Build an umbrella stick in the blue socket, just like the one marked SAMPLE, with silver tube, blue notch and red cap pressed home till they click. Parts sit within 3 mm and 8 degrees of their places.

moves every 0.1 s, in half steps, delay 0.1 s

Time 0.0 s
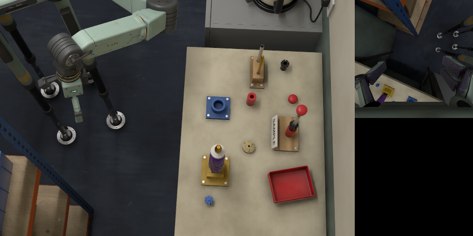C570 R417871395490598481469515594120e481857459

hold
B497497505
B490490516
B480480532
B472470546
B468464554
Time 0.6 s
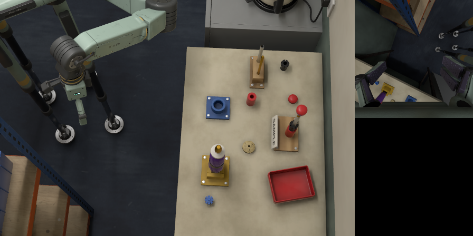C570 R420871391491598480463515592120e480857459

B466462557
B467465554
B472471546
B481479533
B490489518
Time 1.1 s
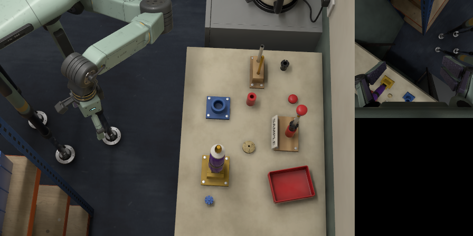C570 R431871380495598479447515584120e478857458

hold
hold
hold
hold
hold
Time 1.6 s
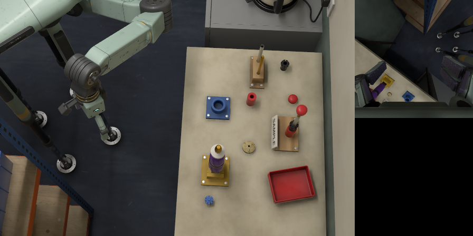C570 R432871379495598479446515583120e477857458

hold
R520504505498488504500
R541506512496474507500
R557510516495466511500
R559512516494466512500
R559514516493464510500
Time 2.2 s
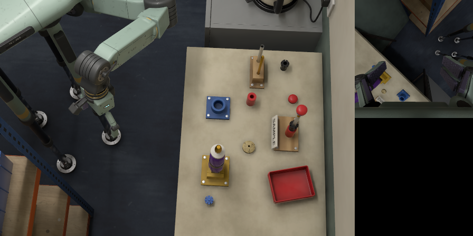C570 R439872381494597476433514573120e481859464

R561514517493462510500
R559514516491464509500e527528549
R562516516491464509500
R561518517490464506500
R562518518490462506492
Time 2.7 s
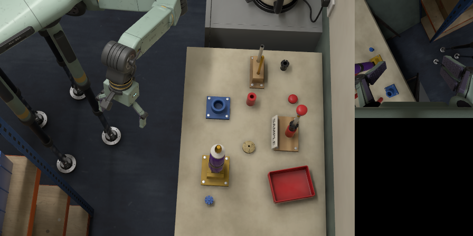C570 R456876386495594466411511544120e489866480

R562516518490464506500
R562518518490464506484
R562518520489464504500
R563520521489462504488
R565518522487464503500e509526549
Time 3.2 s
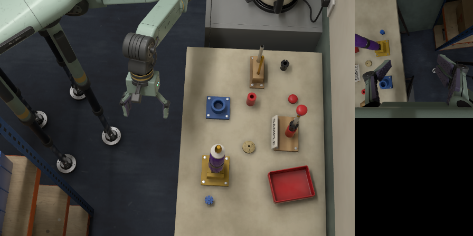C570 R471881390502591458401509514103e492870491

R567522523487464503485
R570522526487462503500
R570524526488462501484
R571524527487464498500
R575526529487464498484e500530549
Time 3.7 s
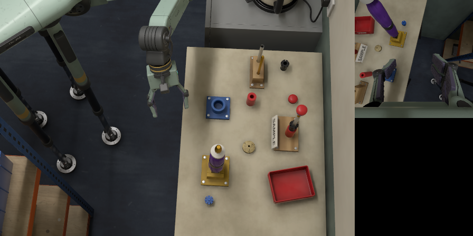C570 R490887397517585451403507477078e494877507

R577528530486464497500
R579530531486464497481
R579532534487464495500
R583534535487464495492
R588536538488464494500e493536539
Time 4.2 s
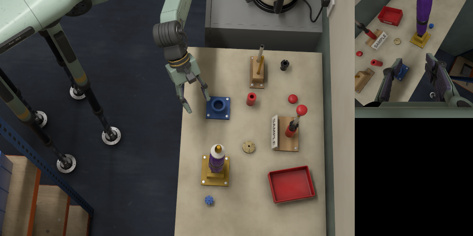C570 R508893404534579449414504450053e493883517

R592536540488464494500
R594538541487464491500
R597542543488464489500
R595542542489464490500
R588538538491466491500
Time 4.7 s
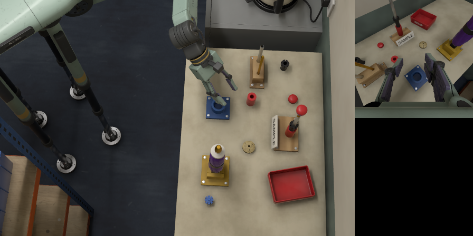C570 R532903415554571454434502425052e491892527

R572534530493472492500
R552528522495480493500
R532516512497488496500
R517510506499494497500
hold
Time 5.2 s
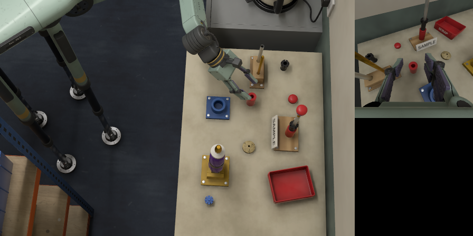C570 R549911421567565463452500412052e490898529

hold
hold
R502520496
R504542493
R506556492
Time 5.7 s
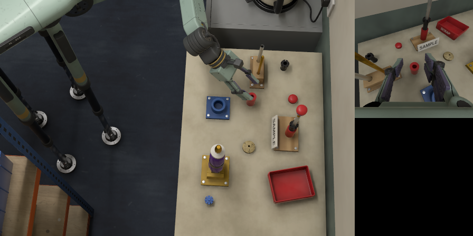C570 R549914421567564464453500412052e490899529

R507552495
R506542496
R504526497
R501512498
hold
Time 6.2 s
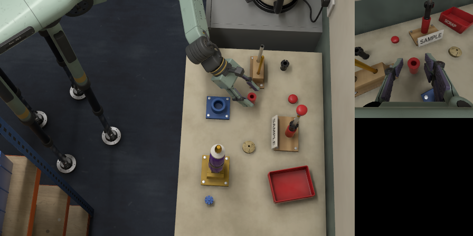C570 R551925420567564464453500412052e489905528

hold
R500500500500498500460
R500500500500498500460
R500500500500500500460
R500500500500500500460
R500500500500500500461
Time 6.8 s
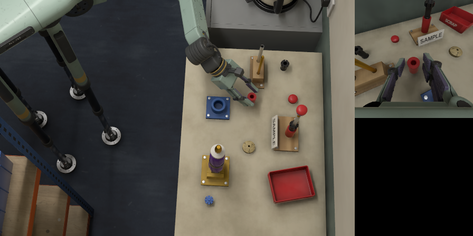C570 R551925420568564464453500412035e489905528

R500500500
hold
hold
hold
hold
